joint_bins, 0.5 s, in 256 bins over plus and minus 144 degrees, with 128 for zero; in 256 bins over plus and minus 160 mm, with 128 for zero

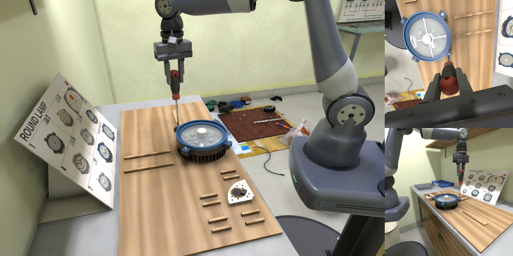R joints 8 35 60 0 85 52, 571 -70 250, 0 0 -100, 86 51 0, 31. Torso joints 501. Camera 384 696 545, 15 -84 -52, -99 -16 -2

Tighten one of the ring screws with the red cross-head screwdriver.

128 128 128 128 128 75 50 128
